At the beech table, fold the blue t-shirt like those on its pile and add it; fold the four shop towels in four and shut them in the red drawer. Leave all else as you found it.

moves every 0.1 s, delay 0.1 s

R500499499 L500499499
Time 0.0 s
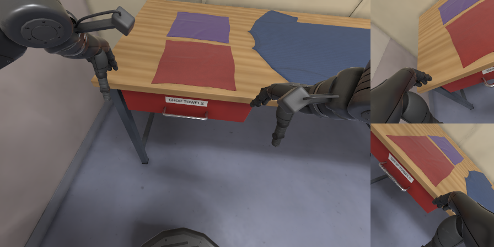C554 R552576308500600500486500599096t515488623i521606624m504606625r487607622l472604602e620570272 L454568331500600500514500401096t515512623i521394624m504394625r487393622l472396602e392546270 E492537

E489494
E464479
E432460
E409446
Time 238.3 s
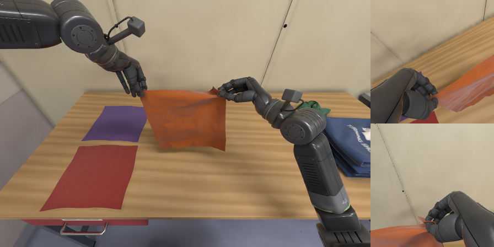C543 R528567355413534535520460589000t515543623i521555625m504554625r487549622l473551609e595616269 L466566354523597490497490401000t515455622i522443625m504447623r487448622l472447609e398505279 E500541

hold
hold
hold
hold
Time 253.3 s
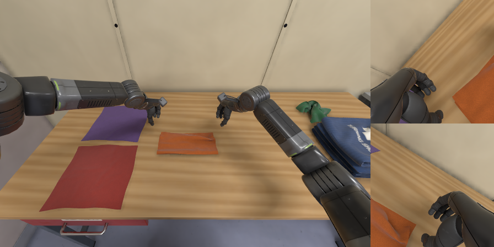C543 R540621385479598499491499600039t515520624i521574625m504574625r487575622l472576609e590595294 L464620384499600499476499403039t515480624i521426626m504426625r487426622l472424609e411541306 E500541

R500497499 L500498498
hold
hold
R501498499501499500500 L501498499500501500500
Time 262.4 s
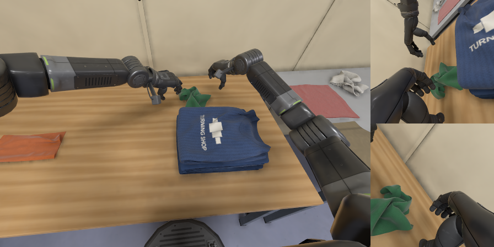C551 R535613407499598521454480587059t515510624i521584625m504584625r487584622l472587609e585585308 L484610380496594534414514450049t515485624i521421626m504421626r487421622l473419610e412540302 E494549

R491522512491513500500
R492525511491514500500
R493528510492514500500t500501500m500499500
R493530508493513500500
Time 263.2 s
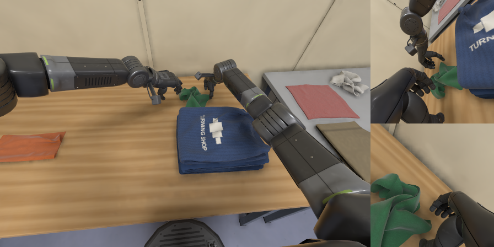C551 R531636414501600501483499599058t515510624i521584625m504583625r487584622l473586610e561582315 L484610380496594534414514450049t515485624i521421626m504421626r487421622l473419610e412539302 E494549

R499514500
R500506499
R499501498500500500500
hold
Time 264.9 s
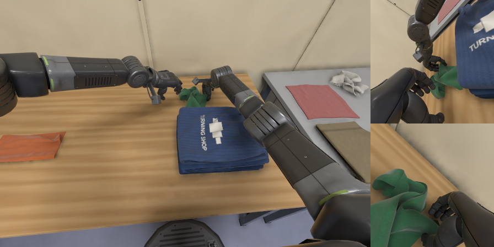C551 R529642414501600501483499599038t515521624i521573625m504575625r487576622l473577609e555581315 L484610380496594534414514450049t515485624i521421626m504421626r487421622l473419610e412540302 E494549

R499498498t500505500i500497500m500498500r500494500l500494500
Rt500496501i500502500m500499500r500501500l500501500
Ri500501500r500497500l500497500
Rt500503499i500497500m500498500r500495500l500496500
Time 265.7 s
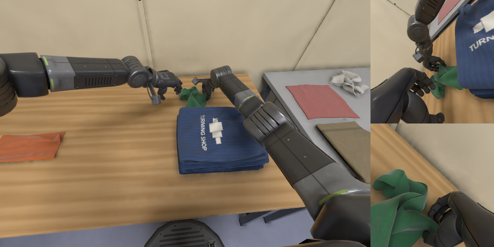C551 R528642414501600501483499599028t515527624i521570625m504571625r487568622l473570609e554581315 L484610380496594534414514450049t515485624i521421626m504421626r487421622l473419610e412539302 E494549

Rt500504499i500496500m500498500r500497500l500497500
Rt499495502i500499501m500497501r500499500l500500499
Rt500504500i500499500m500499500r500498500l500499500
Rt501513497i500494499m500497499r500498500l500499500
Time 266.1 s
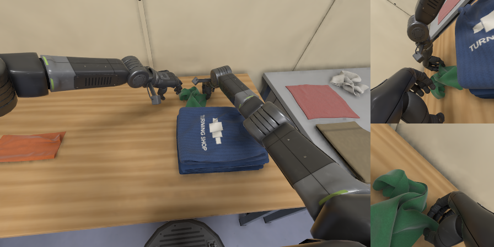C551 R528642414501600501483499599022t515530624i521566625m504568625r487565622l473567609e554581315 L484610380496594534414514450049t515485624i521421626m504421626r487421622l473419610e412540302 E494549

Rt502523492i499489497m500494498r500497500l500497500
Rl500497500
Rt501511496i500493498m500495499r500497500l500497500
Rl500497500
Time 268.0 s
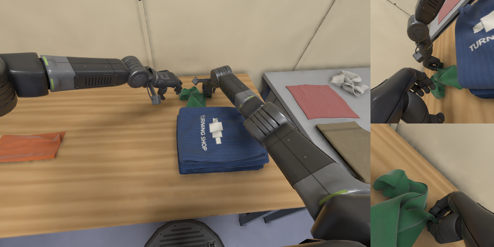C551 R529641414501600501483499599000t516546621i521560625m504558624r487556622l472558609e555582315 L484610380496594534414514450049t515485624i521421626m504421626r487421622l473419610e412539302 E494549

hold
Ri499487496r500499500
hold
Rm500496498
Rt502513494i499487495m500495498l500499500
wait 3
R500496498501500500500 L498498498
R499492498502500500500 L496497497501498499500
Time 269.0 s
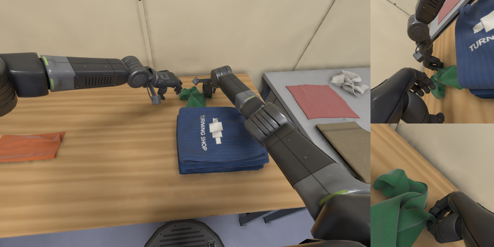C551 R529641414501600501483499599000t516547621i521560626m504558624r487555622l472556609e555582315 L484610380496594534414514450049t515485624i521421626m504421626r487421622l473419610e412540302 E494549

R499487497503499500500 L492495495502497499500
R498481496505499501500 L489494493502496498500
R498475496507499501500 L484492491502494498500
R496469496509499501500 L481491489503493497500
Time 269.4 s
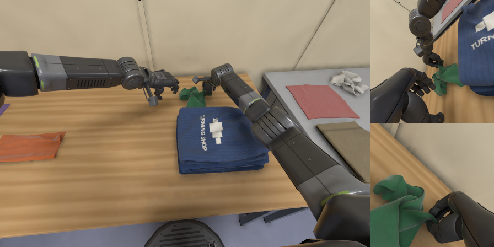C551 R528636414501600507482493598000t516547621i521560626m504558624r487554622l472556609e560585314 L480609379496593535417517447049t515485624i521421626m504421626r487421622l473419610e409537300 E494549

R494462496511499501500e522503495 L477490487504491497500
R493457496512498502500e522500496 L475489487504490496500
R491454496512498502500 L473488486505489495500
R491454496511498502500 L473487487506490494500
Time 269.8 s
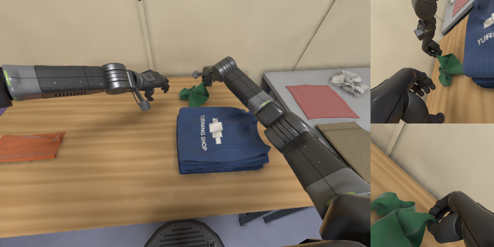C551 R526620414499597522480478595000t516547621i521560626m504558624r487554622l472556609e570587312 L471605374496592540425524438049t515485624i521421626m504421626r487421622l473419610e398540294 E494549

R490452495510498502500 L472488487506491494500
R489452494509498502500 L473489487506491493500
R488452494508498502500 L474490487506492492500
R487452493507498501500 L475490487506492492500e476514474
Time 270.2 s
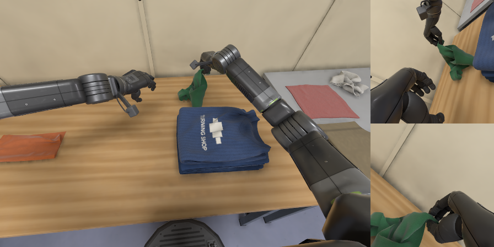C551 R521602412495593536479464591000t516547621i521560626m504558624r487554622l472556609e574585311 L460600369499588547437536431049t515485624i521421626m504421626r487421622l473419610e385547285 E494549

R487452492507497501500e502486506 L475490487506492492500
R488453491507497501500 L477490487506492492500
R490452492507498501500 L478491488506492493500
R491453492507498502500 L480492489506493493500
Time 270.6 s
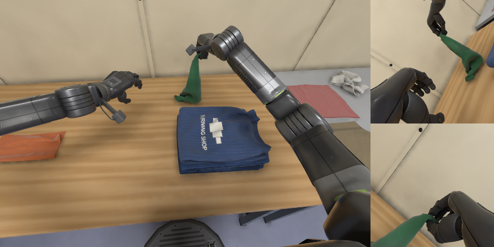C551 R516582410493589545476455586000t516547621i521560626m504558624r487554622l472556609e575580313 L450596365503584555450549428049t515485624i521421626m504421626r487421622l473419610e376553274 E494549

R491453492507498502500 L481492490505494492500
R493453492507498502500 L482492490504495491500
R494451491507498503500 L483492490504495491500
R495451491507498503500 L484493490504496491500
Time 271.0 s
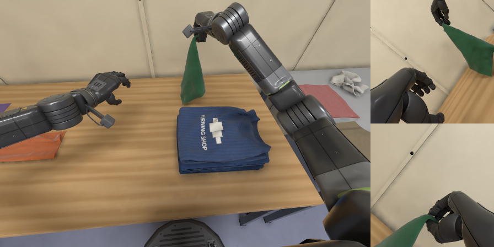C551 R512563407489584553475446581000t516547621i521560626m504558624r487554622l472556609e575575315 L442593361507579561462559428049t515485624i521421626m504421626r487421622l473419610e371558264 E494549

R496454491506498503500e498482505 L485494491504496491500
R496456492506498503500e499481504 L487494492504496491500
R497460493506499503500 L489495493504497492500
R498465494506499502500 L491496494503497493500
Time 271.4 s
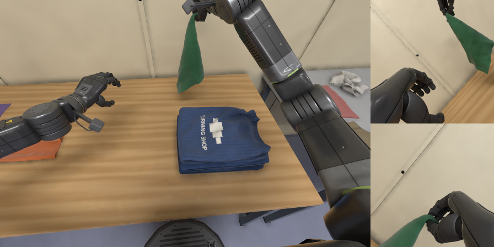C550 R510545405484579560476438575000t516547621i521560626m504558624r487554622l472556609e574569317 L436591358514574566474567430049t515485624i521421626m504421626r487421622l473419610e368562256 E494549

R500473495504499501500 L494497495502497494500
R501478495503499501500 L496497496502498496500
R501485496502500501500 L498497497501499497500
R501490497502500501500 L499498498
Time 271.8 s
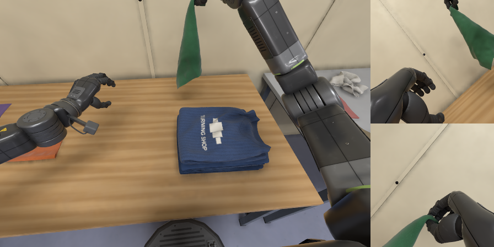C550 R509535403482575564476434571000t516547621i521560626m504558624r487554622l472556609e573564318 L433590357517571568481570432049t515485624i521421626m504421626r487421622l473419610e366564251 E494549

hold
hold
hold
hold
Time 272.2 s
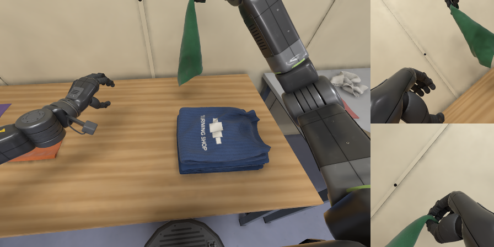C550 R509533403482574565476433570000t516547621i521560626m504558624r487554622l472556609e573563319 L433590357518571568482571431049t515485624i521421626m504421626r487421622l473419610e366564250 E494549

R501498499
hold
L502498499
hold
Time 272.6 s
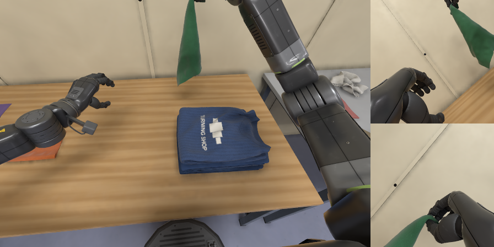C550 R509533403482574565476433570000t516547621i521560626m504558624r487554622l472556609e573563319 L433590357517571568482571431049t515485624i521421626m504421626r487421622l473419610e366564250 E494549

hold
hold
hold
hold
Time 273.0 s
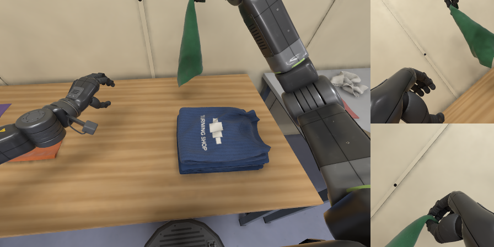C550 R509533403482574565476433570000t516547621i521560626m504558624r487554622l472556609e573563319 L433590357517571568482571431049t515485624i521421626m504421626r487421622l473419610e366564250 E494549

B500502500
B499506500
B497512500
B496518500
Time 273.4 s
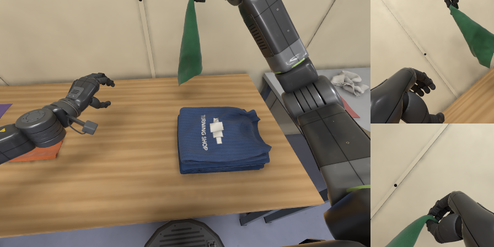C551 R509533403482574564476433570000t516547621i521560626m504558624r487554622l472556609e573563319 L433589357517571568482570431049t515485624i521421626m504421626r487421622l473419610e366564250 E494549

B495524500
B494529500
B493534500
B492540500
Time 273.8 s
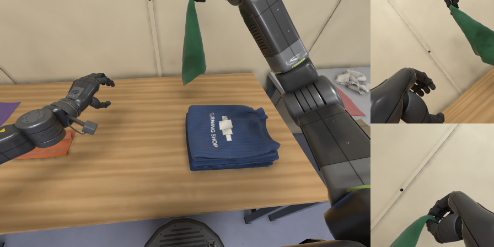C550 R509533403482574565476433570000t516547621i521560626m504558624r487554622l472556609e575563319 L433589357517571568482571431049t515485624i521421626m504421626r487421622l473419610e368564251 E494549

B491545499
B490548499
B489552500
B488555500
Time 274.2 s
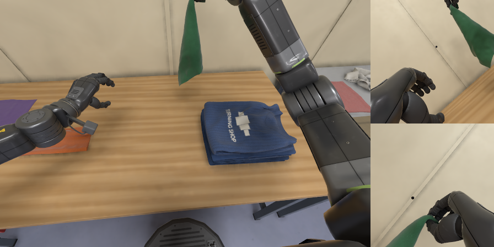C550 R509533403482574564476433570000t516547621i521560626m504558624r487554622l472556609e576563319 L433589357517571568482570431049t515485624i521421626m504421626r487421622l473419610e369564251 E494549

B488558500
B487561499
R500499499 B487563499
B487565500
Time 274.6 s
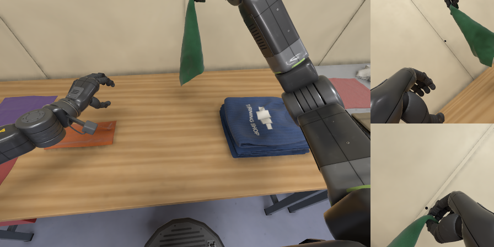C550 R509533403482574564476433570000t516547621i521560626m504558624r487554622l472556609e576563320 L433589357517571568482570431049t515485624i521421626m504421626r487421622l473419610e369564251 E494549

B487565500
B486565500
B486564499
B487564499
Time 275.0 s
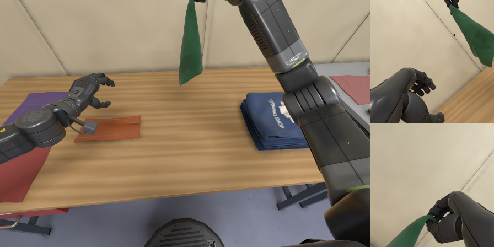C550 R509533403482574564476433570000t516547621i521560626m504558624r487554622l472556609e577563320 L433590357518571568482571431049t515485624i521421626m504421626r487421622l473419610e370564252 E494549

B487562500
B487562500
B488559500
B489555500
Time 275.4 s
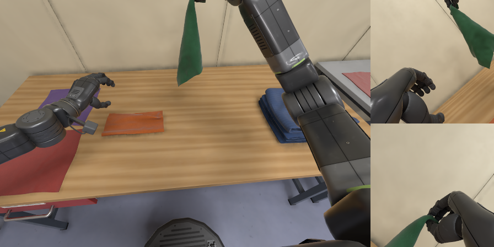C550 R509533403482574565476433570000t516547621i521560626m504558624r487554622l472556609e576563320 L433590357518571568482571431049t515485624i521421626m504421626r487421622l473419610e370564252 E494549

B489552500
B490549499
B491544499
B492538500
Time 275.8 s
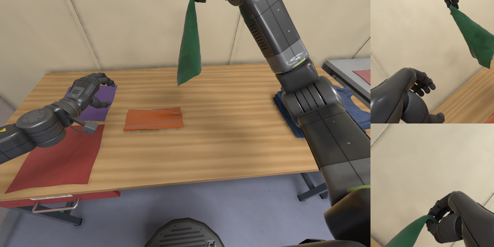C550 R510533403482574565476433570000t516547621i521560626m504558624r487554622l472556609e576564320 L434590357518571568482571431049t515485624i521421626m504421626r487421622l473419610e369564252 E494549

B492535500
B494530500
B495523500
B496517500
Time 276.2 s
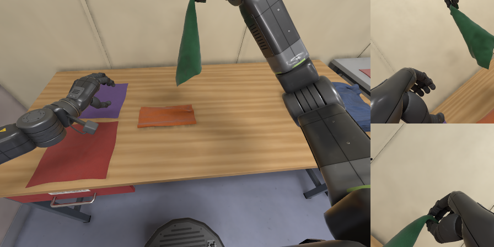C550 R510533403482574565476433570000t516547621i521560626m504558624r487554622l472556609e575564319 L434589357518571568482571431049t515485624i521421626m504421626r487421622l473419610e368564252 E494549

B497512500
B499506500
hold
hold
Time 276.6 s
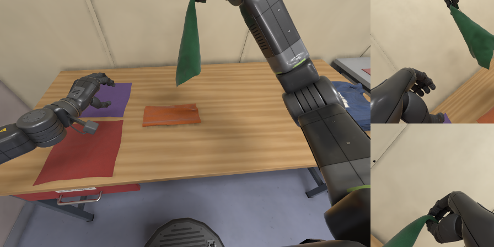C550 R510533403482574565476433570000t516547621i521560626m504558624r487554622l472556609e574564319 L434590357518571568482571431049t515485624i521421626m504421626r487421622l473419610e367564251 E494549

hold
hold
hold
hold
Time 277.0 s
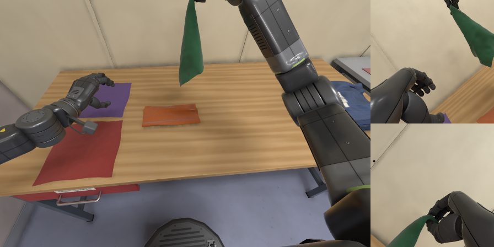C550 R509533403482574565476433570000t516547621i521560626m504558624r487554622l472556609e573563319 L433590357517571568482571431049t515485624i521421626m504421626r487421622l473419610e366564250 E494549

hold
hold
hold
hold
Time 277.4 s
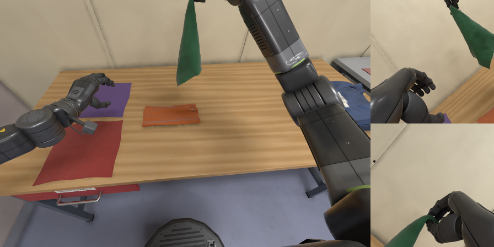C550 R509533403482574565476433570000t516547621i521560626m504558624r487554622l472556609e573563319 L433590357517571568482571431049t515485624i521421626m504421626r487421622l473419610e366564250 E494549

hold
hold
hold
hold
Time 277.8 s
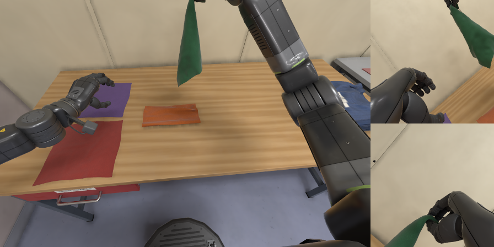C550 R509533403482574565476433570000t516547621i521560626m504558624r487554622l472556609e573563319 L433590357518571568482571431049t515485624i521421626m504421626r487421622l473419610e366564251 E494549

hold
hold
hold
hold
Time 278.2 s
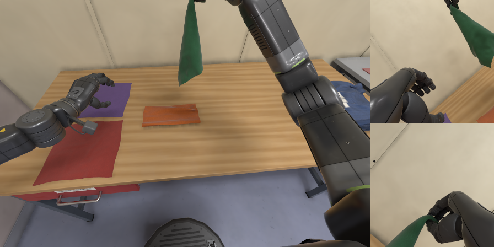C550 R509533403482574565476433570000t516547621i521560626m504558624r487554622l472556609e573563319 L433590357517571568482571431049t515485624i521421626m504421626r487421622l473419610e366564250 E494549

hold
hold
hold
hold
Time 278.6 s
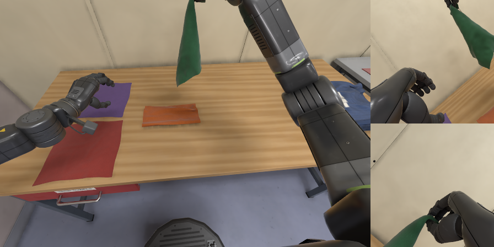C550 R509533403482574565476433570000t516547621i521560626m504558624r487554622l472556609e573563319 L433590357517571568482571431049t515485624i521421626m504421626r487421622l473419610e366564250 E494549

hold
hold
hold
hold
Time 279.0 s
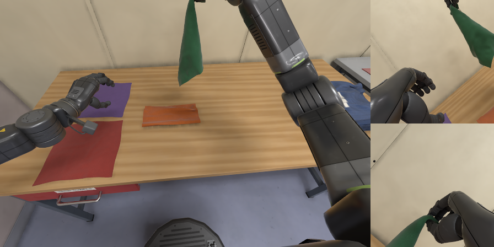C550 R509533403482574565476433570000t516547621i521560626m504558624r487554622l472556609e573563319 L433590357517571568482571431049t515485624i521421626m504421626r487421622l473419610e366564250 E494549

hold
hold
hold
hold
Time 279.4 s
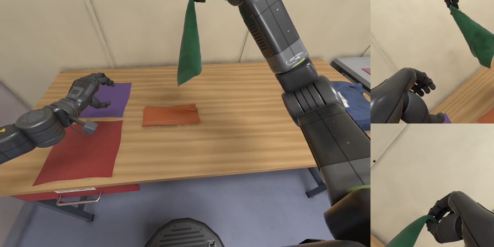C550 R509533403482574565476433570000t516547621i521560626m504558624r487554622l472556609e573563319 L433590357517571568482571431049t515485624i521421626m504421626r487421622l473419610e366564250 E494549

hold
hold
hold
hold
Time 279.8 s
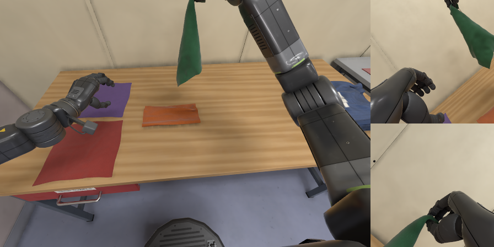C550 R509533403482574565476433570000t516547621i521560626m504558624r487554622l472556609e573563319 L433590357517571568482571431049t515485624i521421626m504421626r487421622l473419610e366564250 E494549

hold
hold
hold
hold
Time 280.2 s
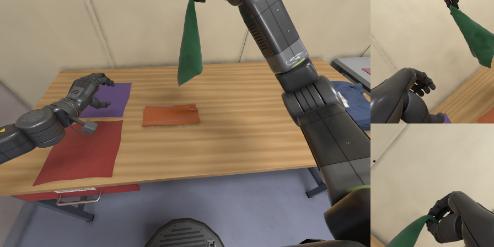C550 R509533403482574565476433570000t516547621i521560626m504558624r487554622l472556609e573563319 L433590357517571568482571431049t515485624i521421626m504421626r487421622l473419610e366564250 E494549

hold
hold
hold
hold
